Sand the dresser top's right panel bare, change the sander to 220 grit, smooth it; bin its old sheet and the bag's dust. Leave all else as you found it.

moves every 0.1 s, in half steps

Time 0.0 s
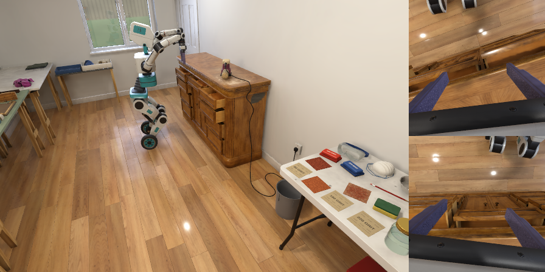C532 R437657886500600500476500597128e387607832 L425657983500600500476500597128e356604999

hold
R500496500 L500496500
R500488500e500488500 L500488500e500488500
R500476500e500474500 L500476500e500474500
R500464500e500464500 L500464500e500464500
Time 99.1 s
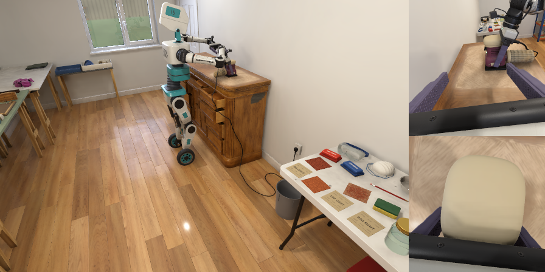C532 R561680851534593515539501408098e529632767 L543641919551531420415501447128e437608962

R526546505
R526546505
R526546505
R526546505
R526546505
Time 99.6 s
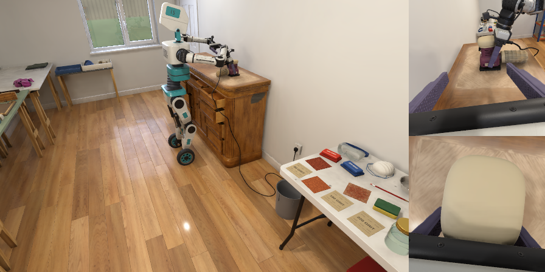C532 R567680853534593515539501408098e529631771 L543641919551531420415501447128e437608962

R526546505
R526546505
R526548505
R526548505
R526548505
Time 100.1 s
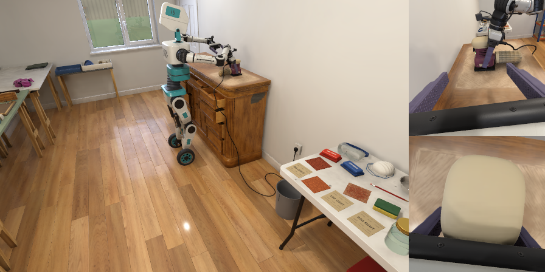C532 R574680856534593515539501408098e530631775 L543641919551531420415501447128e437608962

R526548505
R526548505
R526548505
R526550505
R526550503
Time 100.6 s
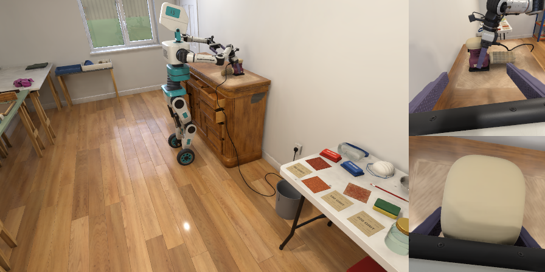C532 R580680859534593515539501408098e530630780 L543641919551531420415501447128e437608962

R526550503
R526550503
R526550505
R526550505
R526550505
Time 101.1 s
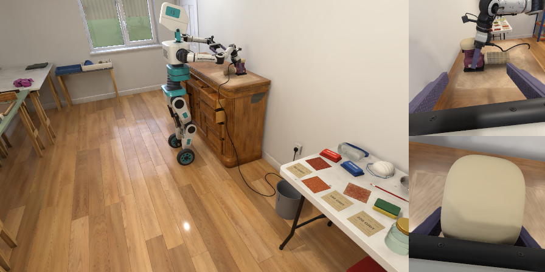C532 R586680862534593515539501408098e530629786 L543641919551531420415501447128e437608962

R526550503
R518550501
hold
hold
R504550493
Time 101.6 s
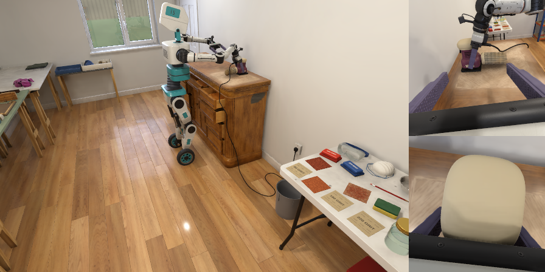C532 R589680863534593515539501408098e530628789 L543641919551531420415501447128e437608962

R512550470
R526550441
R536550416
R536550408
R534550410
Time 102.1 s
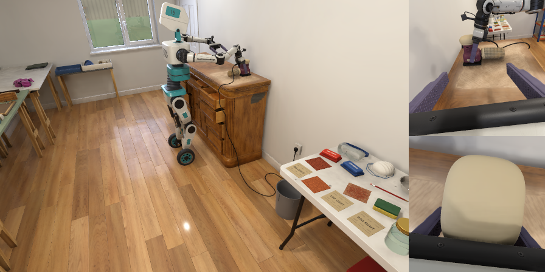C532 R596680849534593515540501408098e530628780 L543641919551531420415501447128e437608962

R534552412
R516552430
R494552453
R477552471
R471552476
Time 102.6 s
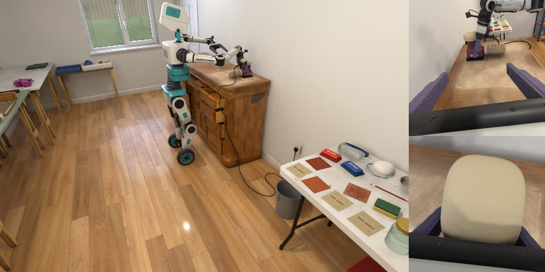C532 R597680838534593515539501408098e530629770 L543641919551531420415501447128e437608962

R469552477
R469552477
R471552478
R471552478
R468552479
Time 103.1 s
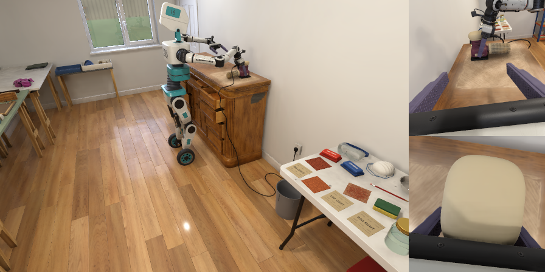C532 R591680835534593515539501408098e529630763 L543641919551531420415501447128e437608962

R466552479
R468552479
R468552479
R468552479
R468550479
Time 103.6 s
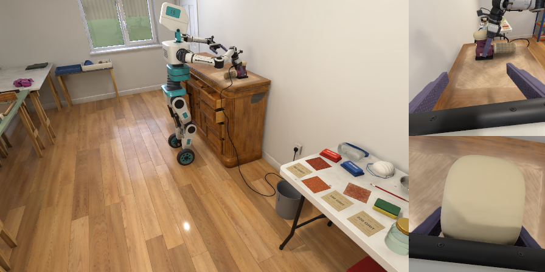C532 R584680832534593515539501408098e527630758 L543641919551531420415501447128e437608962

R468550479
R466550479
R467550477
R468550479
R468550479
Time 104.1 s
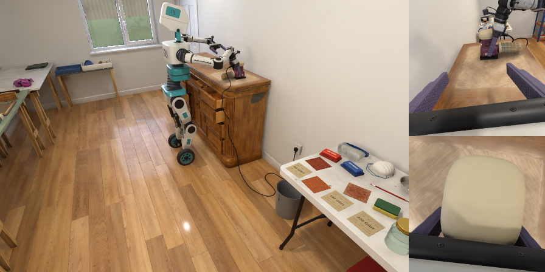C532 R578680829534593515539501408098e525631752 L543641919551531420415501447128e437608962

R466550479
R466548479
R466548479
R468548479
R468548481
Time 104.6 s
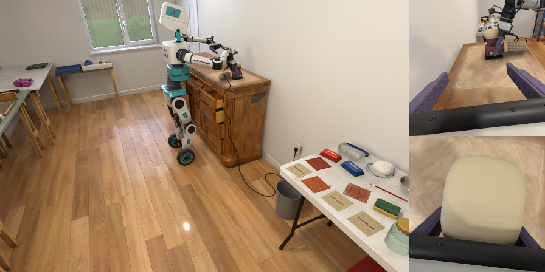C532 R571680826534593515539501408098e523631747 L544641919551531420415501447128e437608962

R466548481
R466548479
R466546479
R466546479
R466546481
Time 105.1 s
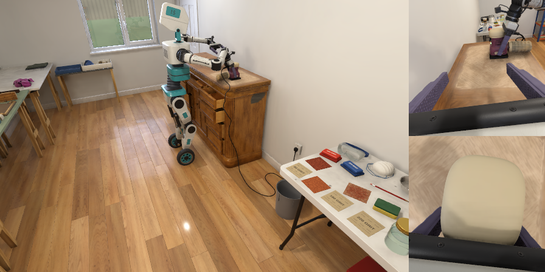C532 R565680823534593515539501408098e521631743 L544642919551531420415501447128e437608962

R466546481
R466544481
R466544481
R466546479
R466544479
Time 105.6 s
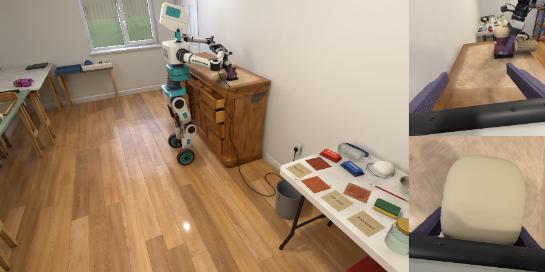C532 R558680820534593515539501408098e519631739 L544642919551531420415501447128e437608962

R466544481
R466544481
R466544481
R466544481
R474542483
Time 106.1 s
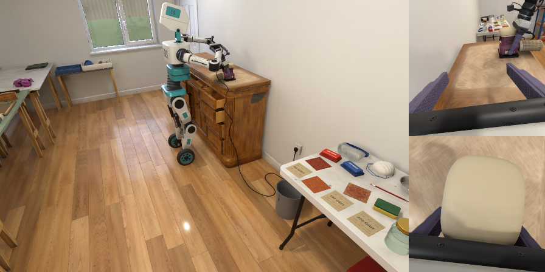C532 R552680818534593515539501408098e516630735 L544642919551531420415501447128e437608962

R483542487
hold
hold
hold
R486542498
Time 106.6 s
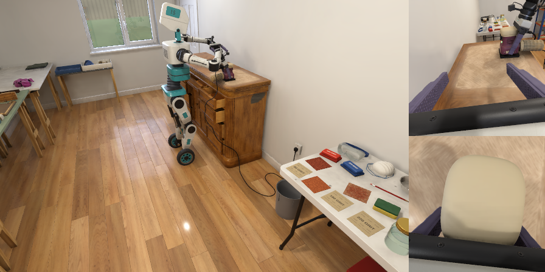C532 R551680817534593515539500408098e516630734 L544642919551531420415501447128e437608962

R473542524
R459542553
R453542570
R454540573
R455540571
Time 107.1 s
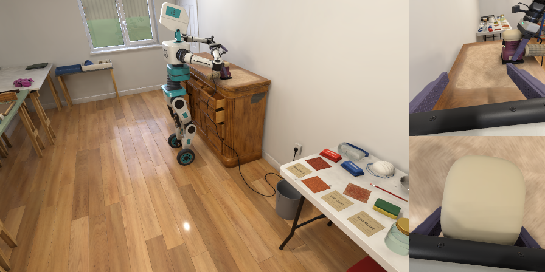C532 R543680833534593515538500408098e523633748 L544641919551531420415501447128e437608962

R460540564
R483540543
R505538520
R518538509
R523538508
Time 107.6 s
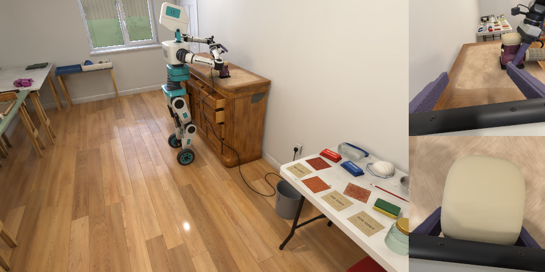C532 R542680842534593515539501408098e527635759 L543641919551531420415501447128e437608962

R525538507
R523540506
R524540504
R526540505
R526540505
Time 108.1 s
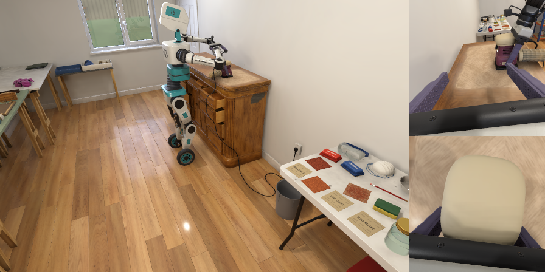C532 R548680845534593515539501408098e527634761 L543641919551531420415501447128e437608962

R526540505
R525540507
R525540507
R526542505
R526542505
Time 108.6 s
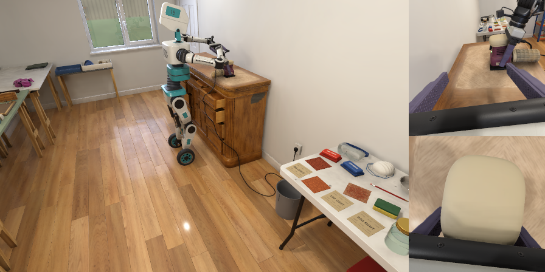C532 R555680848534593515539501408098e528634764 L543641919551531420415501447128e437608962

R526542505
R525544507
R526544505
R526544505
R526544505
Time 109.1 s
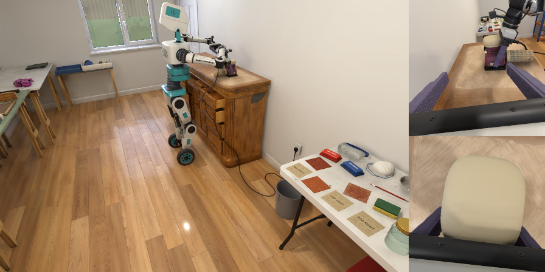C532 R561680851534593515539501408098e529633768 L543641919551531420415501447128e437608962

R526544505
R526546505
R526546505
R526546505
R526546505
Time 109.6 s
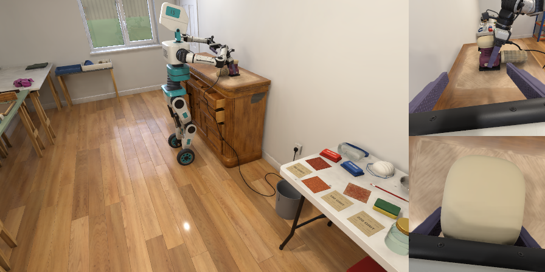C532 R568680854534593515539501408098e529633772 L543641919551531420415501447128e437608962

R526546505
R526546505
R526548505
R526548505
R524548504
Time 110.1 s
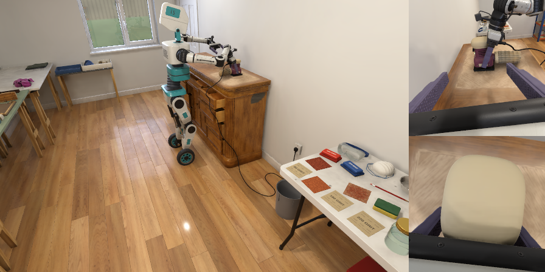C532 R574680857534593515539501408098e530632776 L543641919551531420415501447128e437608962

R526548505
R526548505
R526548505
R526548505
R526548505
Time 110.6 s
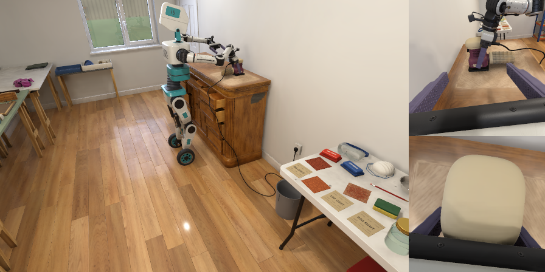C532 R581680859534593515539501408098e530631781 L543641919551531420415501447128e437608962

R526548503
R526548505
R526550505
R526550505
R526550503
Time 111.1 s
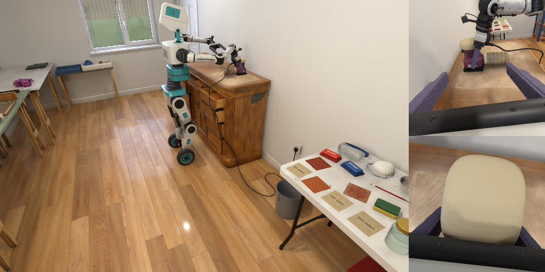C532 R587680862534593515539501408098e530630787 L543641919551531420415501447128e437608962

R524550502
R515550500
hold
hold
R505550487
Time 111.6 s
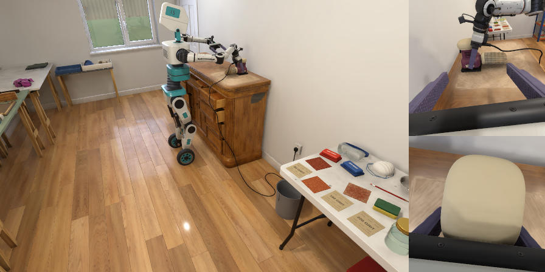C532 R589680863534593515539501408098e529629789 L543641919551531420415501447128e437608962

R519550459
R531550430
R538550411
R536552408
R534552410
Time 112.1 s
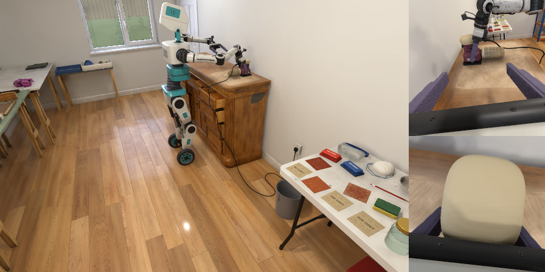C532 R597680848534593515540501408098e530629780 L543641919551531420415501447128e437608962

R528552416
R508552438
R487552462
R474552474
R469552477
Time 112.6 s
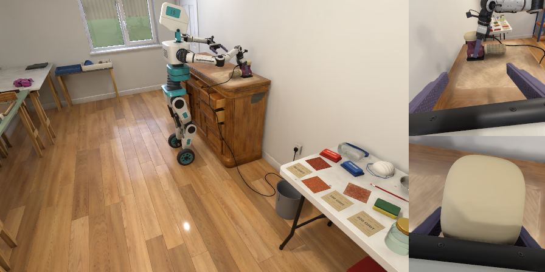C532 R597680838534593515539501408098e530630770 L543641919551531420415501447128e437608962

R469552477
R471552478
R470552480
R468552479
R466552479
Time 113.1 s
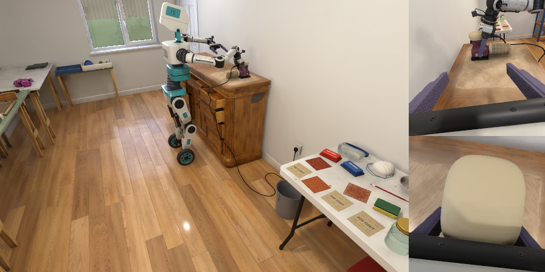C532 R590680835534593515539501408098e528631763 L543641919551531420415501447128e437608962

R468550479
R468552479
R468552479
R466552479
R466552479
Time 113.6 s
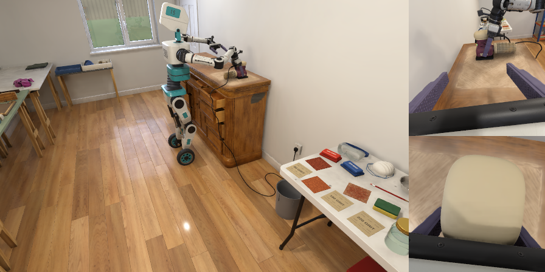C532 R584680832534593515539501408098e527632757 L543641919551531420415501447128e437608962

R468550479
R468550479
R468550479
R466550479
R466550479
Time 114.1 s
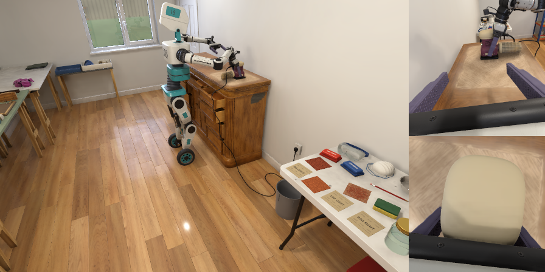C532 R577680829534593515539501408098e525632752 L543641919551531420415501447128e437608962

R468550479
R468550479
R466550479
R466548481
R466548481
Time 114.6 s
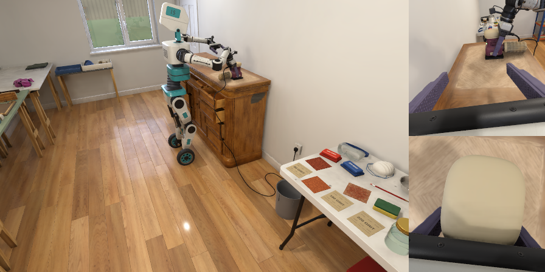C532 R571680826534593515539501408098e523632747 L544641919551531420415501447128e437608962

R466548481
R466546479
R468546479
R468546479
R466546481
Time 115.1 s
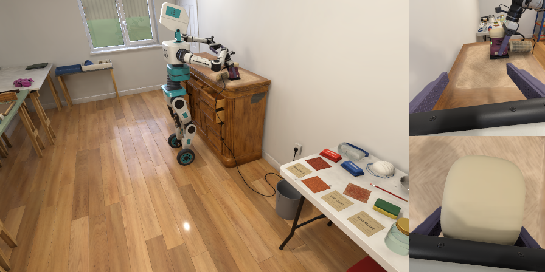C532 R564680823534593515539501408098e521632743 L544642919551531420415501447128e437608962

R466546481
R466546479
R466544479
R466544481
R466544481
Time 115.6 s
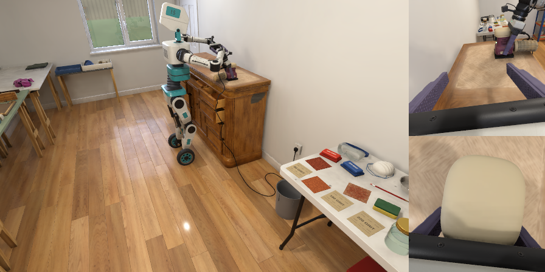C532 R558680820534593515539501408098e518632739 L544642919551531420415501447128e437608962

R466544481
R466542481
R466542481
R468542481
R477542486
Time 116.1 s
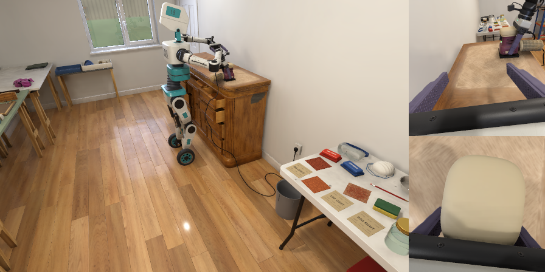C532 R551680817534593515539501408098e516632735 L544642919551531420415501447128e437608962

hold
hold
hold
R490542491
hold
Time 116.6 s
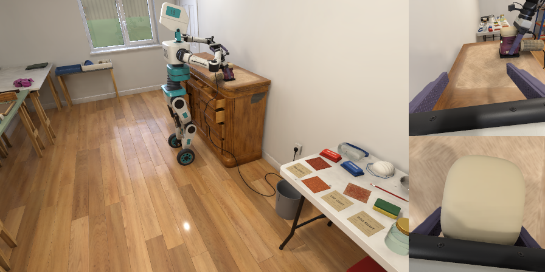C532 R551680817534593515539501408098e516631734 L544642919551531420415501447128e437608962

hold
hold
hold
hold
hold
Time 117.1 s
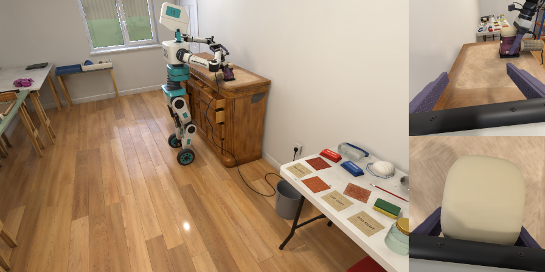C532 R551680817534593515539501408098e516631734 L544642919551531420415501447128e437608962

hold
hold
hold
hold
hold
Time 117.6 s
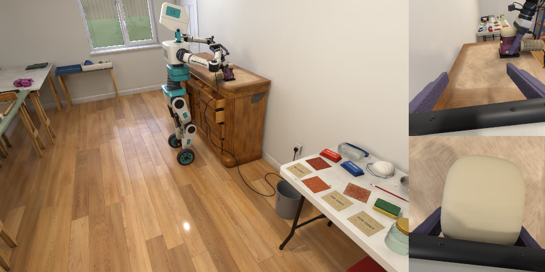C532 R551680817534593515539501408098e516631734 L544642919551531420415501447128e437608962

hold
hold
hold
hold
hold
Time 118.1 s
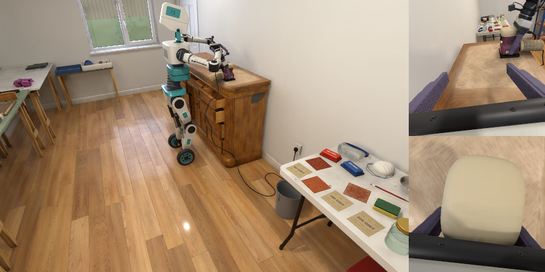C532 R551680817534593515539501408098e516631734 L544642919551531420415501447128e437608962

hold
hold
hold
hold
hold
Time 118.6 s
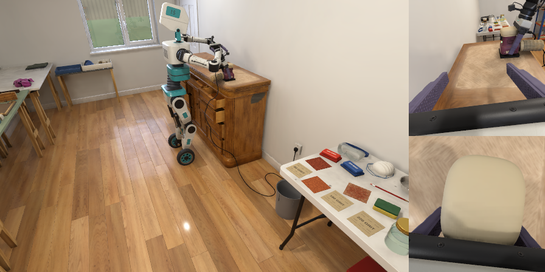C532 R551680817534593515539501408098e516631734 L544642919551531420415501447128e437608962

hold
R483542508496494507500 L516518479509502506500
R476542527496488507500 L530532458517504513500
R476542537496486507500 L535538451521504514500
R475542539496486507500 L534538455521504514500
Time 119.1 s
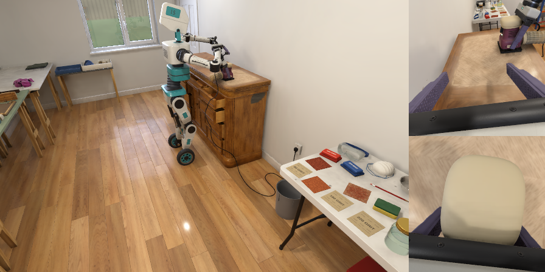C532 R548680823533593517545500411098e518632738 L549648910545545423414500450128e444605958

R475542541496486507500 L532540457521504514500
R475540541496486507500 L533538455521504514500e552474458
R475540541494486507500 L533538455521504514500e554474452
R475540539494484507500 L530534458520504511500e550480453
R475540539494484507500 L519522476513502507500
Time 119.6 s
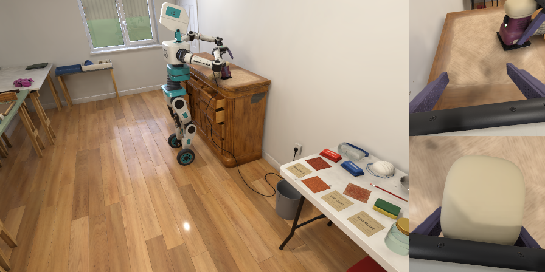C532 R544680834531593521555500416098e522634747 L556657898536563431411500454128e458599946

R475540539495486505500
R475540541495486505500
R477540540495484505500
R478540538495484505500
R477540540495486505500
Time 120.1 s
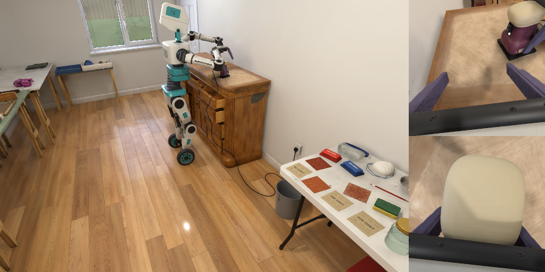C532 R539680846528593524564500423098e525636756 L556657898536564432412499453128e459599945

R477540541495486505500
R477540540493486504500
R478538538493486504500 L504504501
R478538538493484504500
R481538532493482504500
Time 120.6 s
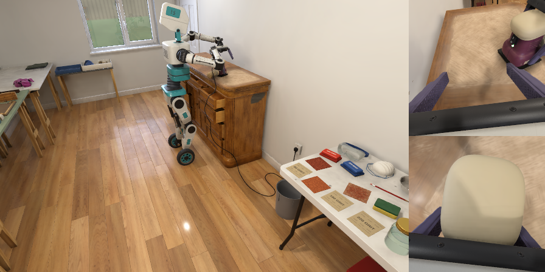C532 R535680857525593527573500431098e528636766 L556657898536564432412500453128e459599945

R488538524493478504500
R497538512493464504500
R504536501493450502500
R512536493493444502500
R516536488491442502500
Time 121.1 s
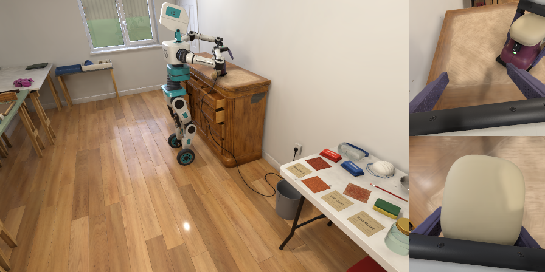C532 R536680860513593534593500462098e528636765 L556657898536564432412500453128e459599945

R519534484492442500500
R517534484492444500500
R512534487492464500500e498502491
Re500500500
hold
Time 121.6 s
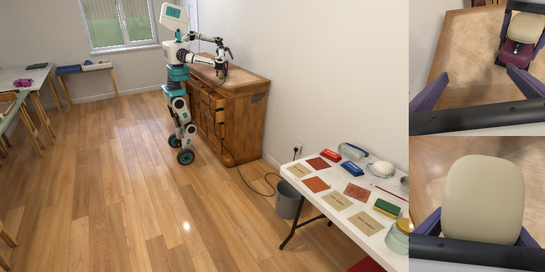C532 R538680859503593537600500491098e527634762 L556657898536564432412499453128e459599945

hold
hold
hold
L506504502
L506506500
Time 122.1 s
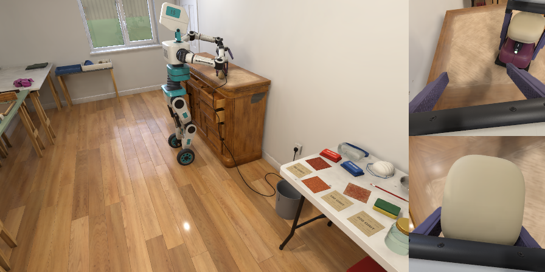C532 R538680859503593537600500491098e527634761 L557657898536564432412499453128e459599945

L506506500
hold
hold
L499512479
L495522457500502500500
